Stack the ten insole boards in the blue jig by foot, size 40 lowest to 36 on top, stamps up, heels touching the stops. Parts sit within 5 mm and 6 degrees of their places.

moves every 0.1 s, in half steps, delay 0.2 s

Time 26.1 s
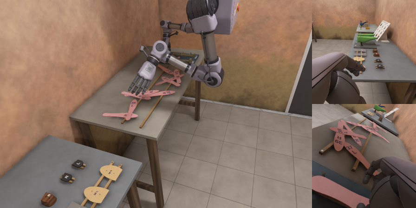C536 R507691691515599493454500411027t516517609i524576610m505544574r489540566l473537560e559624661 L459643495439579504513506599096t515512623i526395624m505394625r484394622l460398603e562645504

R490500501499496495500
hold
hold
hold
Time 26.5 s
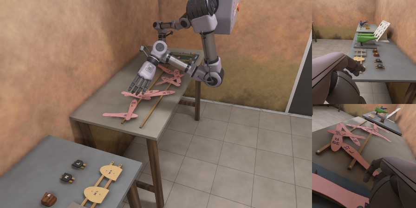C536 R503691692520597490456500410030t516515609i524577610m505544574r489540566l473537560e546616662 L459643495439579504513506599096t515512623i526395624m505394625r484394622l460398603e562645504

hold
R502502497 B501499500
R503502490 B503496500
R507500485 B506494500
R509498482 B508492500
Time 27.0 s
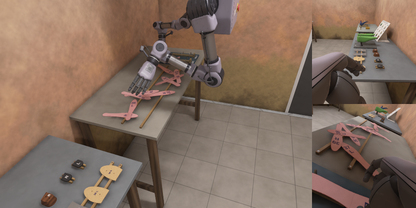C536 R503691692520597491456501410030t516515609i524577610m505544574r489540566l473537560e548618662 L459643496439579504513506599096t515512623i526395624m505394625r484394622l460398603e562645505

R509500477 B510491500
R511500474 B510490500
R512500472 B510489500
R511500474 B510489500
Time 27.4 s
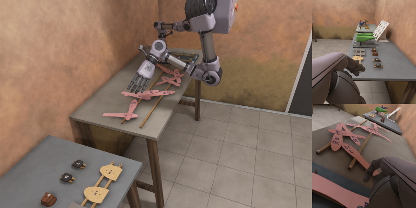C536 R503691692520597491456501410030t516515609i524577610m505544574r489540566l473537560e553624664 L457643500439579504513506599096t515512623i526395624m505394625r484394622l460398603e560645509

R511502474 B510490500
R507500476 B510491500
R507500481 B508493500
R507500485 B506495500
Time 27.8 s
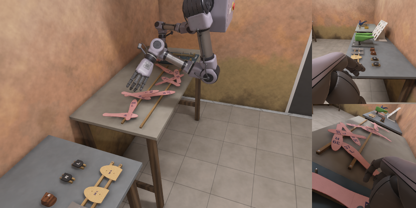C536 R503691692520598491456501410030t516515609i524577610m505544574r489540566l473537560e557628666 L455643505439579504513505599096t515512623i526395624m505394625r484394622l460398603e559645514

R506500490 B503497500
R501500494
hold
hold
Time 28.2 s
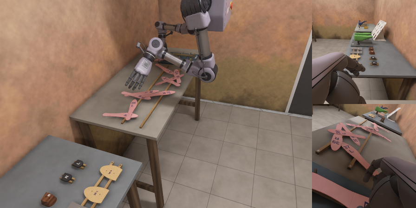C536 R503691692520597491456501410030t516515609i524577610m505544574r489540566l473537560e559631667 L454643509439579504513505599096t515512623i526395624m505394625r484394622l460398603e557645517

hold
hold
R500508500
R500520500501500498500
R502534501
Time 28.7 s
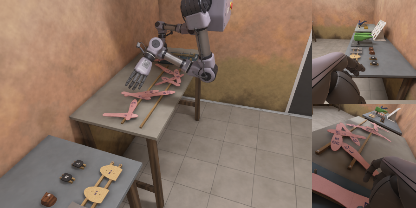C536 R503691692520597491456501410030t516515609i524577610m505544574r489540566l473537560e559631667 L454643509439579504513505599096t515512623i526395624m505394625r484394622l460398603e557645517

R500542500503500499500
R500540500
R500534500503498499500
R499520502
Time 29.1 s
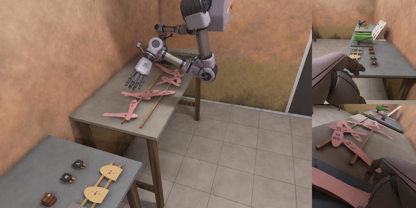C536 R503697692521597491456502410030t516515609i524577610m505544574r489540566l473537560e556630666 L454643509439579504513506599096t515512623i526395624m505394625r484394622l460398603e557645517

R499510502
hold
hold
hold
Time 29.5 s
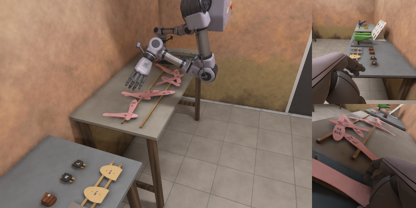C536 R503702692522597493457503410030t516515609i524577610m505544574r489540566l473537560e553629666 L454643509439579504513505599096t515512623i526395624m505394625r484394622l460398603e557645517

Rt500503500i500497500
Rt500505500i500495500
hold
Rt500505500i500495500
Rt500504500i500495500
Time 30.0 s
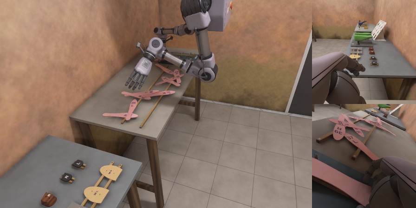C536 R503702692522597493457503410026t516518609i523575610m505544574r489540566l473537560e553629666 L454643509439579504513505599096t515512623i526395624m505394625r484394622l460398603e557645517

Ri500495500
Rt500500499i500498499
Rt500502499i500496498m500500498r500500498l500500498
R501500498m500500497r500500497
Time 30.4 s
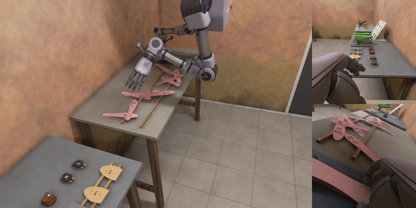C536 R503702692522597493457503410021t516521608i523570610m505544574r489540566l473537560e553629666 L454643509439579504513505599096t515512623i526395624m505394625r484394622l460398603e557645517

R500496500t500505499i499496499m500500497l500500497
R500484500m500500497r500500497
R500468500i500496499m500500497l500501498
R505454499501502503500r500501498
R511444497501502505500l500501499
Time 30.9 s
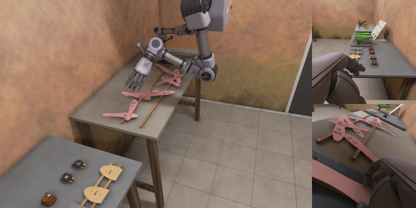C536 R503701692522597493457503410019t515522608i523569609m505544571r489540563l473537557e554630666 L454643508439579504513505599096t515512623i526395624m505394625r484394622l460398603e557645517

R526452492503504511500t501504499r500501499
R544468485508508519500
R561484476508510521500
R570496472505512519500
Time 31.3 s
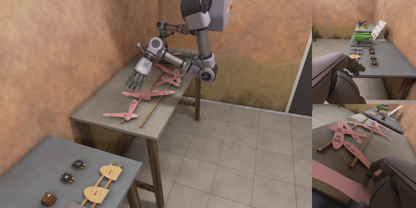C536 R506690691515599495455502411019t515523608i523569610m505544569r488541561l473539555e572634667 L453643509439579504513505599096t515512623i526395624m505394625r484394622l460398603e557645517

R561504476502510513500
R546508481498508503500
R526508488496506500500
hold
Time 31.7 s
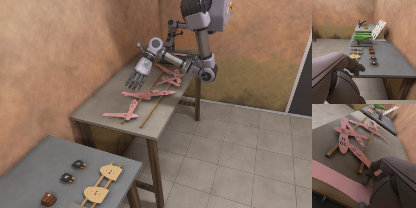C536 R519689686504600498448501414019t515522608i523569610m505544569r488541561l473539555e596632669 L454643509439579504513505599096t515512623i526395624m505394625r484394622l460398603e557645517

R504502500
hold
hold
R500504500
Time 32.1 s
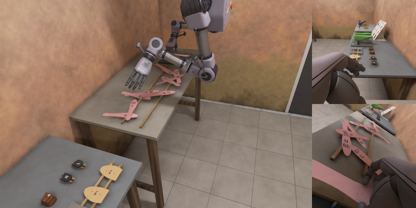C536 R521690685505600496446500416019t515523608i523569610m505544569r488541561l473539555e598631669 L454643509439579504513505599096t515512623i526395624m505394625r484394622l460398603e557645517

R499510502500498500500
R499520502498496499500
R501526503
R502528501500498500500
